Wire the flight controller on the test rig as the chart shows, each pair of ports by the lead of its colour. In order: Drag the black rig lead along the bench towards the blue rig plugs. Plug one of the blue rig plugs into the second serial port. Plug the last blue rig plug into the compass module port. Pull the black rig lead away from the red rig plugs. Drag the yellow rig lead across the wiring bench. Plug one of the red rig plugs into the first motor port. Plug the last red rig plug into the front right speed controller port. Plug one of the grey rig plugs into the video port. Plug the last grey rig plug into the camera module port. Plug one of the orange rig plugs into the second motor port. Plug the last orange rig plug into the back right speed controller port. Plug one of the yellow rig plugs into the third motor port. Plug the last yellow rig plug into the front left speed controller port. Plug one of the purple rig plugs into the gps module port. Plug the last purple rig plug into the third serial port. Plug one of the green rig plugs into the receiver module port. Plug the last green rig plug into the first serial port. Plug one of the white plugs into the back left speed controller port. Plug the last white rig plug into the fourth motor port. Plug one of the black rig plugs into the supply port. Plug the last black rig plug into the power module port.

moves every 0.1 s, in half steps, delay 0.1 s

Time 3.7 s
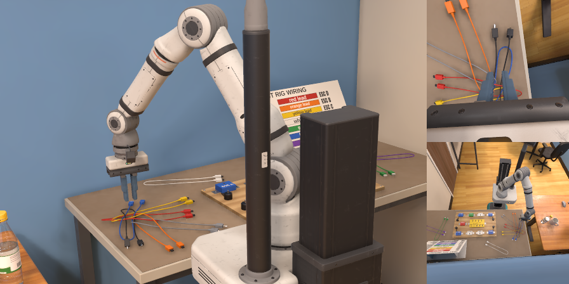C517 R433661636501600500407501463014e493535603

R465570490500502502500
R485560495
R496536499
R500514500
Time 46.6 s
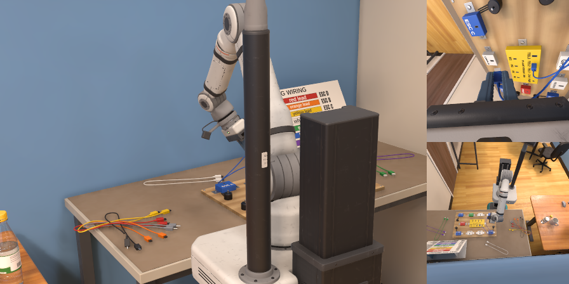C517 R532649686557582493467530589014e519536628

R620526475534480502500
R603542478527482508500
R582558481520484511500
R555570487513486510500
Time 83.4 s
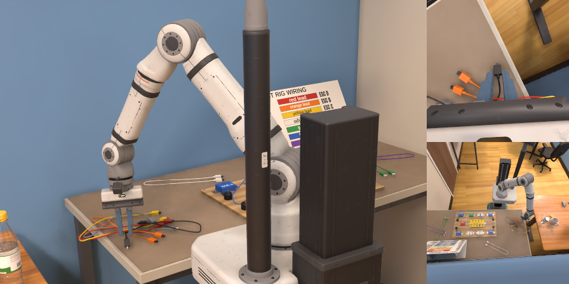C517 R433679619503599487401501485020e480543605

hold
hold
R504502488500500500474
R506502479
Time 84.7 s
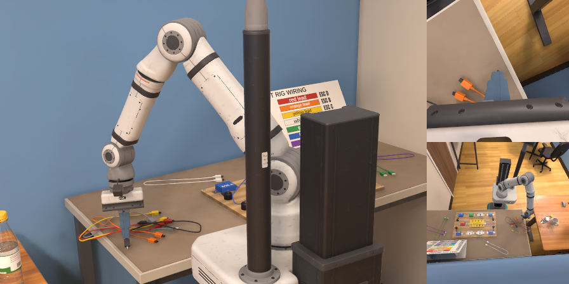C517 R434679616503599487401501485000e480542602

R498508510
R499506506
R499506506
R497506506
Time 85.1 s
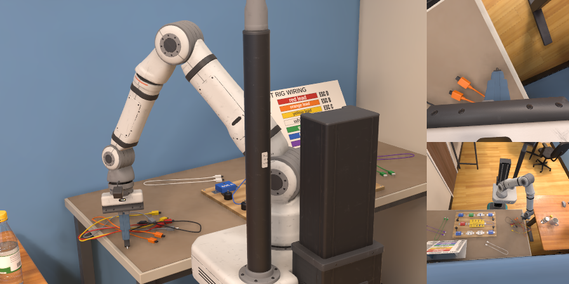C517 R433681618503599487401501485000e479544604

R499506506
R499508508
R498508510
R498510510
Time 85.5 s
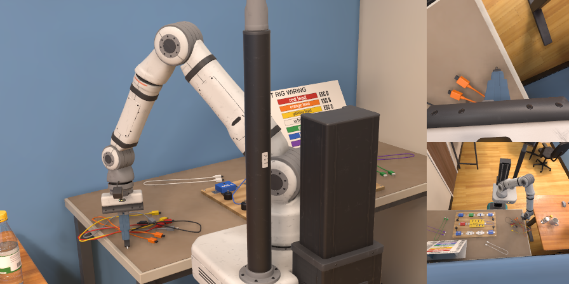C517 R433682618503599487401501485000e478545605

R498512512
R498514514
R498514514
R498514514
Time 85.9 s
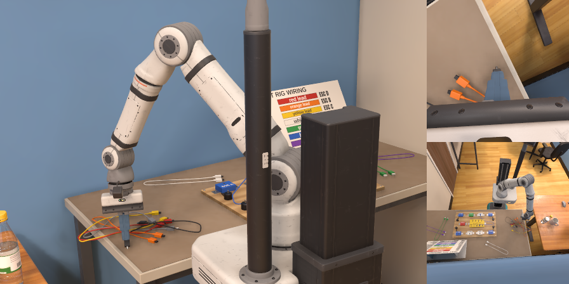C517 R433682619503599486401501485000e478545605

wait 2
R497516516504500501500
R497518518506500501500
R497520520
R496522522
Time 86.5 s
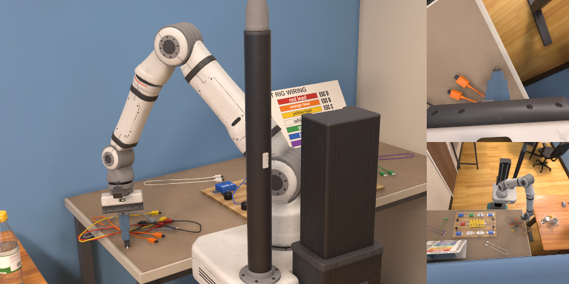C517 R433682619503599486401501485000e478545606

R496524524
R496526526
R496528528
R496530528
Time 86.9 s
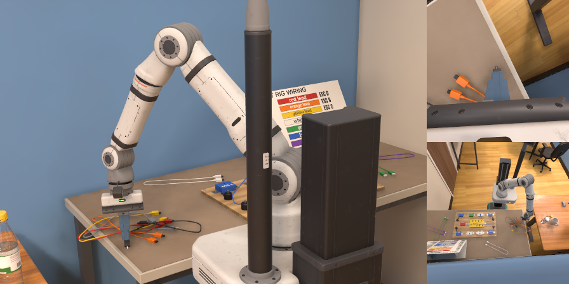C517 R433682619503599486401501485000e477546606

hold
R496530528
hold
hold
R495528530510500502500
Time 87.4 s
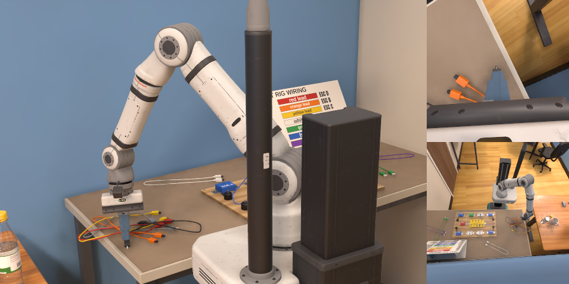C517 R433682619503599485401501485000e477546606

R493524531512500502500
R493522533
R492520535
R490518535
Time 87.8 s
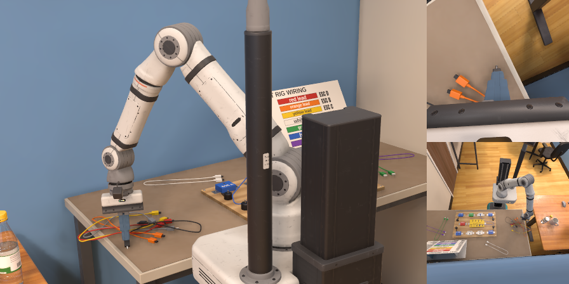C517 R433682619503599487401501485000e477546606

R488518535
R492518535
R496518536
R492518535
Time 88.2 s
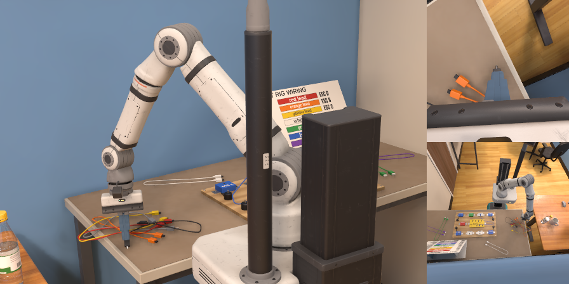C517 R433682619503599486401501485000e477546606

R488518535
R492518535
R498518536
R496518536
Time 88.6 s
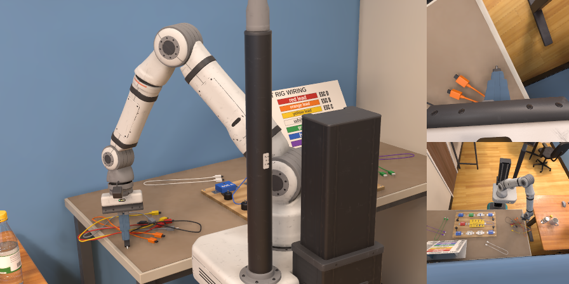C517 R433682619503599486401501485000e477546606

R494520536
R492520535
hold
hold
hold
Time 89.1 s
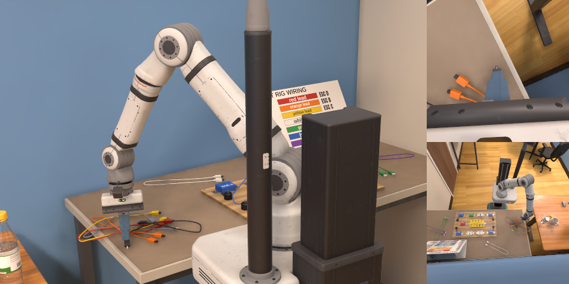C517 R433682619503599486401501485000e477546606

hold
R496514526
R497508516512500502500
R499504506
R500498498
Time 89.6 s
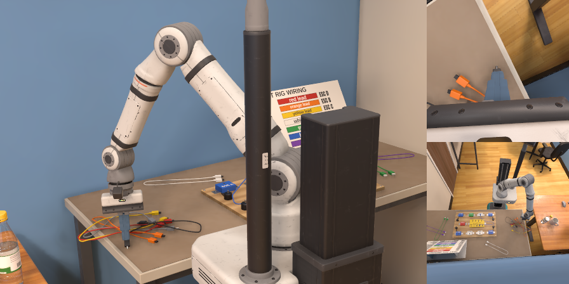C517 R433682619503599488401501485000e478545605

R500496500508500501500
hold
R499498504
R499498504
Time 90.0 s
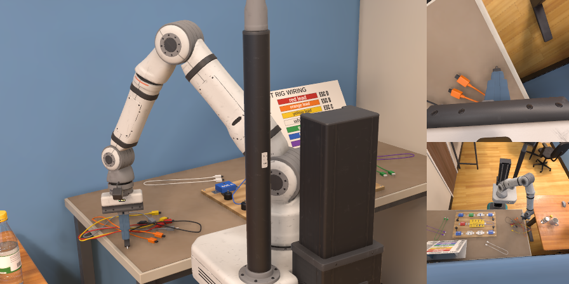C517 R433681618502600491401501485000e479544603

hold
R499500504
R499504506
R498508510
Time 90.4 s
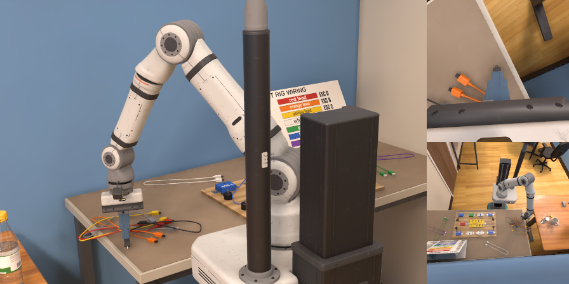C517 R433681619502600491401501485000e479544603

R498512512
R498514514
R497516518
R496520522
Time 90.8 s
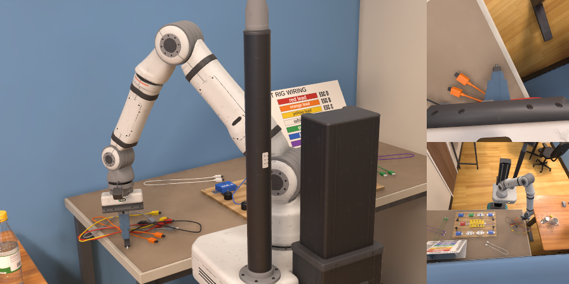C517 R433681619502600491401501485000e478544604

R494522523
R494524525
R494526527
R494526527
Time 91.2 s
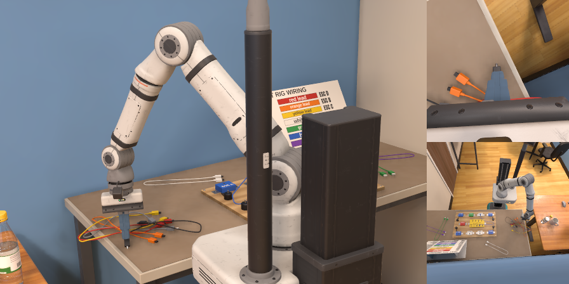C517 R433682620503599489401501485000e478545605

R493526529
R493528529
hold
hold
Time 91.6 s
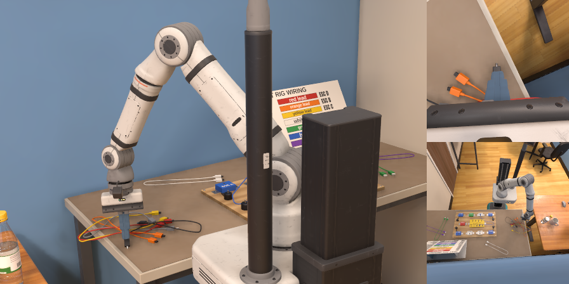C517 R433682620503599488401501485000e477545606

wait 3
R491526529506498503500
R491526531504498503500
R493526531
R495526532
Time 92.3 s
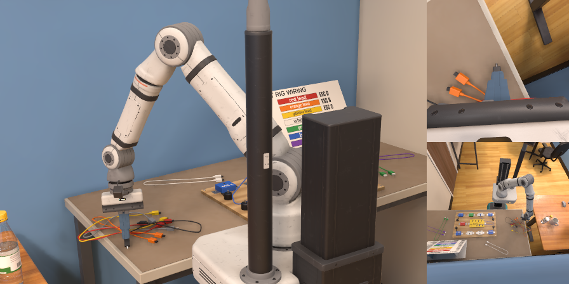C517 R433682620503599487401501484000e478546606

R493526531
R491526531
R493526531
R495526532
hold
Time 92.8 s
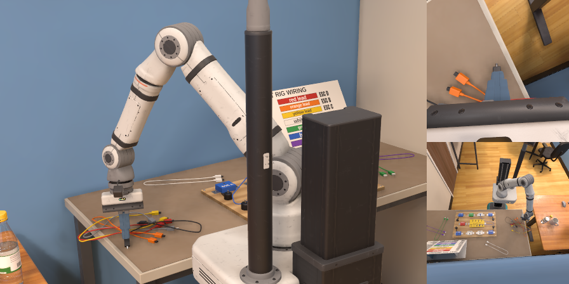C517 R433682620503599486401501484000e478546607

R493526531
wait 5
R493526533510502502500
hold
R492528535
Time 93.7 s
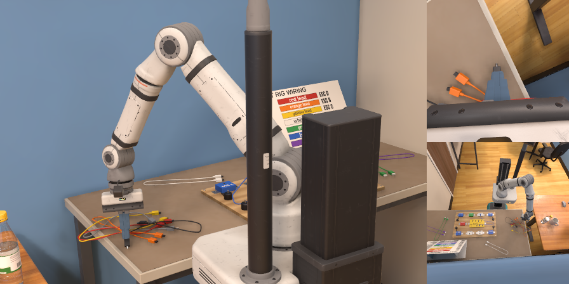C517 R433682620503599487401501485000e478546606

hold
R497504508498500500510
R497504508498500500505
hold
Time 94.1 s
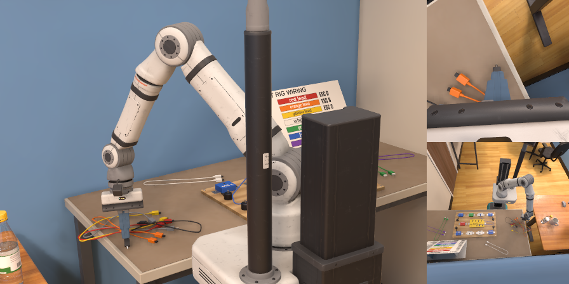C517 R433681620503599484401501485004e478546607

hold
hold
hold
R497508504506500501518
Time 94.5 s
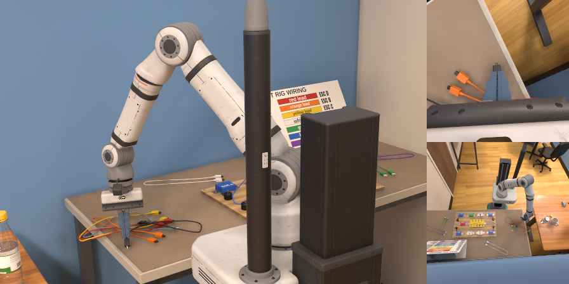C517 R433681621503599485401501485001e478545607

R498506502508500501500
R499502496
R508498489
R510494485
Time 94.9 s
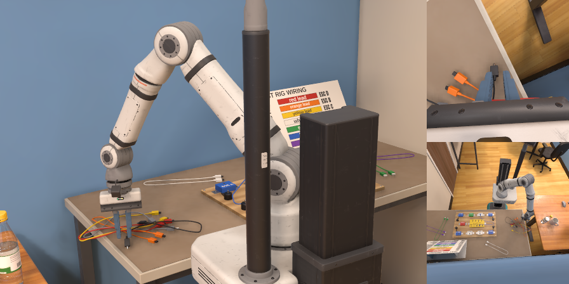C517 R432681620502599488401501485018e478545605

R507494485
R502496490
hold
hold
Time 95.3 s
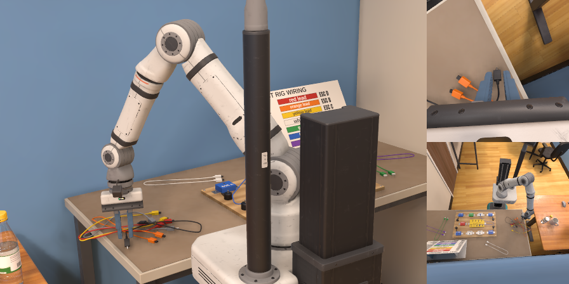C517 R433680617503599488401501485019e479543603

hold
R502508500500498502506
R504514503498494502500
R503518505
R500518502
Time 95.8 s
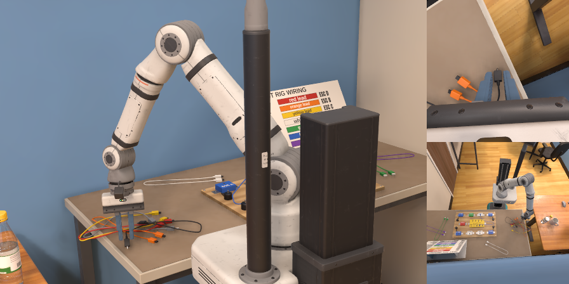C517 R434682618502599488402500482023e479544604

R500516500
R500512500
hold
R500502500
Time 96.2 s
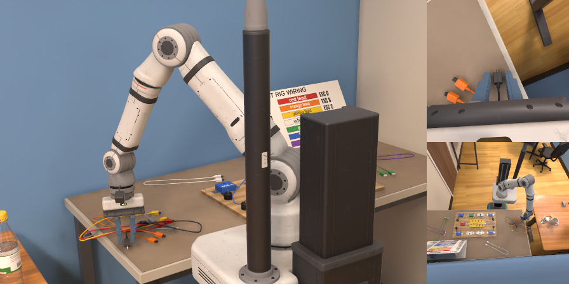C517 R434685618503599488402500482025e477546605

hold
hold
R500500500500500500475
hold
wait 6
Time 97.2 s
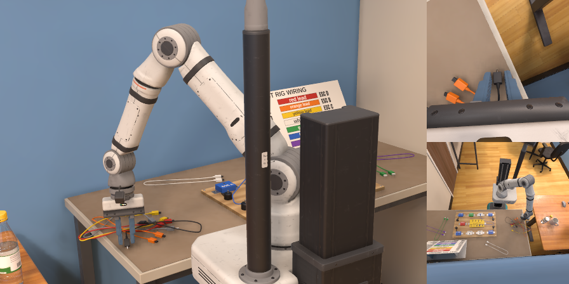C517 R434685618502599488402500482018e477546605

hold
hold
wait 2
R498500498508500503500
R498500498517500505500
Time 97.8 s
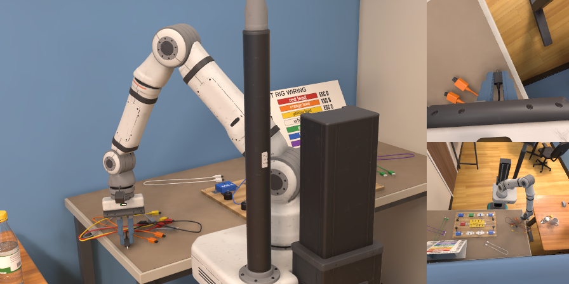C517 R434685618503599488402500482014e477546605

R499500496525500506500
R497500495526500504500
R493500495517500493500
R488500496507500479500
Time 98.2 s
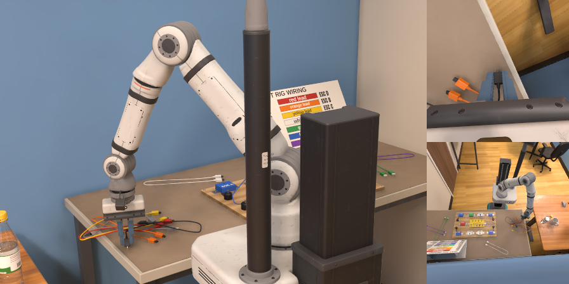C517 R434684617500600504402501483014e477544599

R488500496504500472500
R488500496504500478500
R492500497500500502500
R494500497494500527500
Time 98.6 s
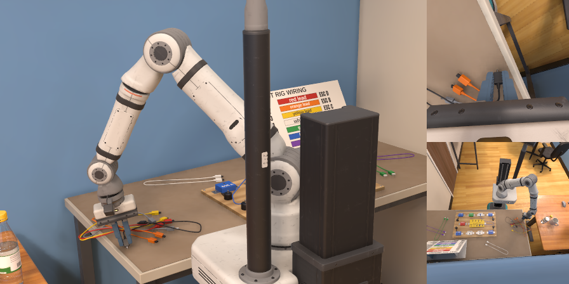C517 R433685617519598509404520483014e471548597

R497500495491500543500
R497502495491500543500
R495502495493500533500
R495502493494500523500
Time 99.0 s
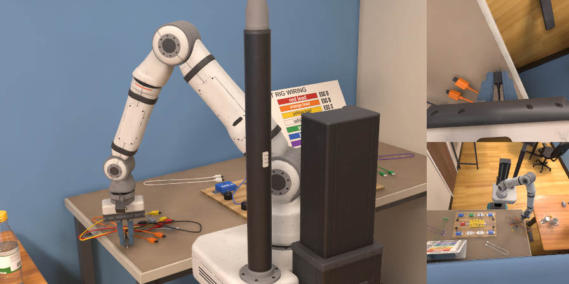C517 R434684617496600505402497482014e478543599

R493502493495500517500
R493502493495500517500
R491502490495500517500
hold
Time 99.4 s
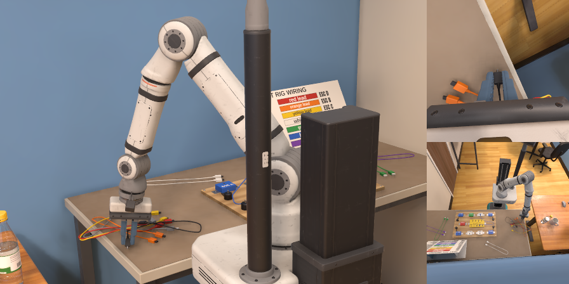C517 R434684618483599503403484483014e481541601

R491502492498500498500
R489502492500500488500
R489502494500500486500
R491502494500500488500
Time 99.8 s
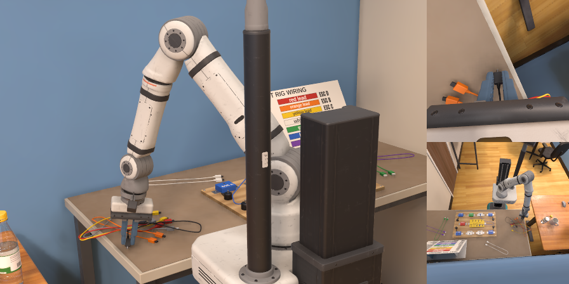C517 R434684617484599503403484483014e481541600

R491502494500500488500
R489502494504500478500
R488500496505500468500
R487500496506502464500
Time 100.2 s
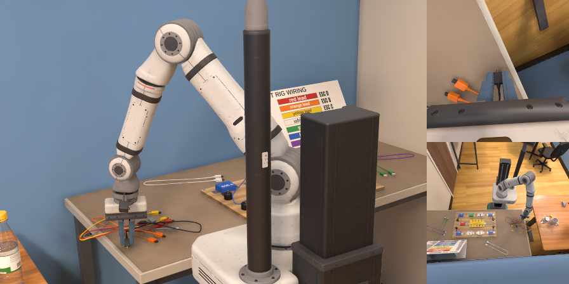C517 R434684617497600505402498482014e478543599

R488500496505502470500
R490500496501500496500
R494500497496500526500
R497500495491500543500
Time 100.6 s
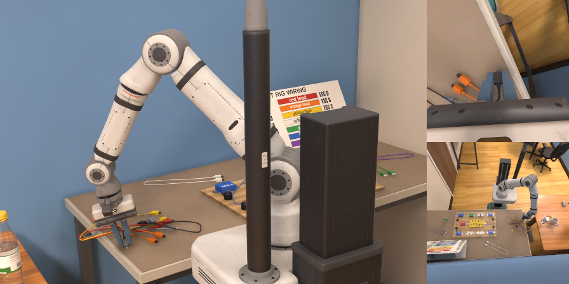C517 R433685617518598509403519483014e471548597

R497502495489500543500
R495502495493500531500
R495502493494500523500
R493502493495500517500
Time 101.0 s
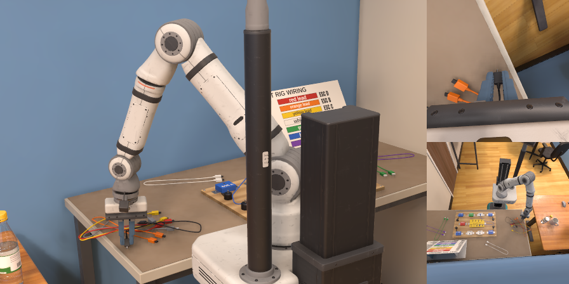C517 R434684617492600504402493483014e479542599

R493502493495498517500
R491502490495498517500
hold
R491502492498500498500
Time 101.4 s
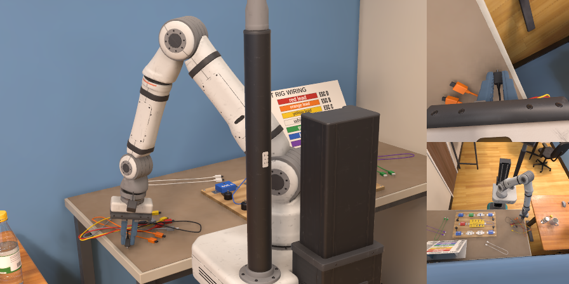C517 R434684617480598503403481482014e481541601

R489502492500500490500
R489502494500500486500
R491502494500500488500
R491502494502502488500
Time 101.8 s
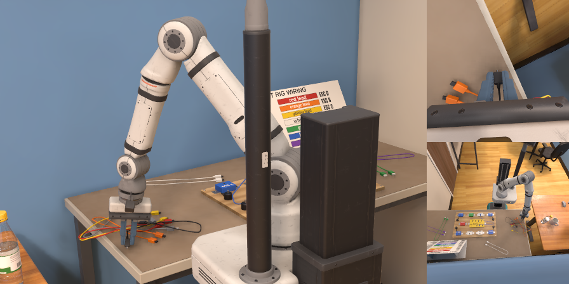C517 R434684617487599503402487482014e480542600

R491502494502502488500
R490502496502500486500
R490500496499500492500
hold
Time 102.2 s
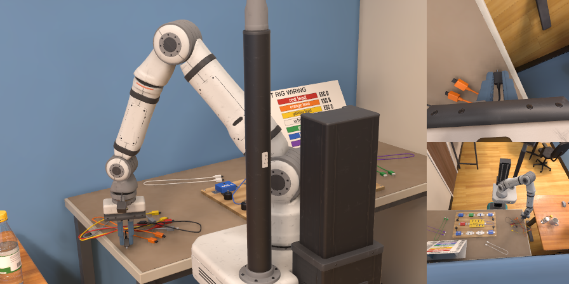C517 R434684617498600506402499482014e477543599

R492500497500500502500
hold
hold
hold
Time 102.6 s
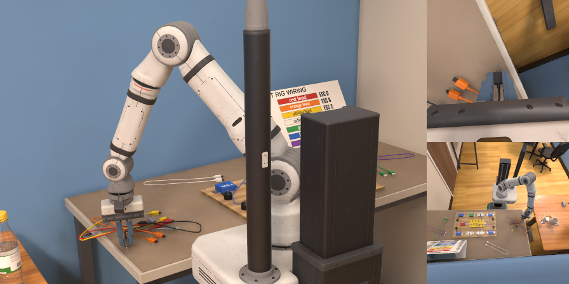C517 R433684617501600506402502482014e477544598

R493500495513500504500
R491500492529500507500
R489500492535500512500
R487498492528498513500
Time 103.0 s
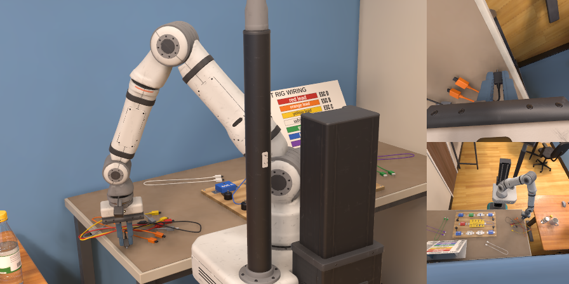C517 R434684616500598517402503483014e476544595

R485496492518498501500
R483496491509498483500
R481496493504500472500
R481496491505500468500
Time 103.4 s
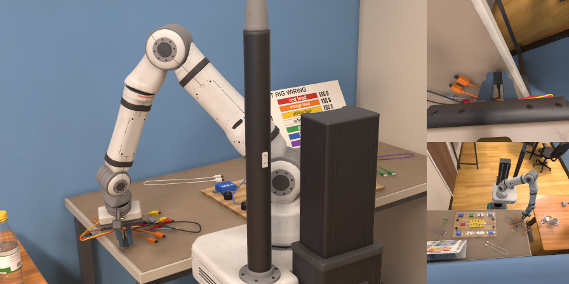C517 R433684616505594533402511483014e473545589

R481496491505500466500
R481496491504500472500
R485496492498498498500
R487494492494498527500
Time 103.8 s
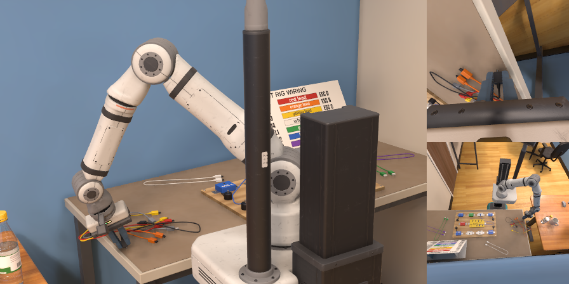C517 R432685616529588537408537485014e464553587

R489494494491498543500
R491496494491498545500
R491496494491498545500
R489496494491498541500
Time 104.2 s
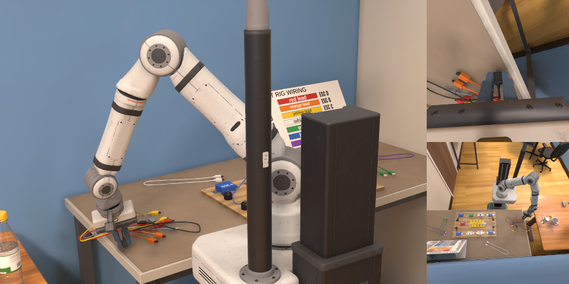C517 R433684616510593534403517483014e471547588

R485496493494498513500
R483496493501500484500
R481498493505500468500
R479498491505500468500
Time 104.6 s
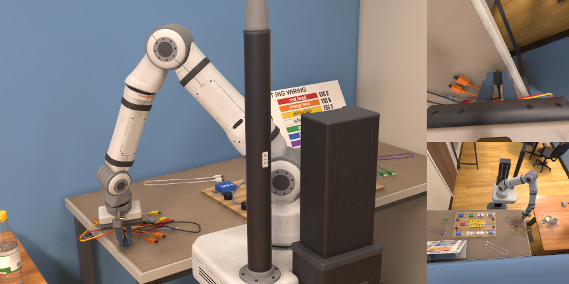C517 R433684616504595532402510483014e473545589

R479498491503500468500
R481496491503498472500
R483496491500498498500
R487496492496498528500
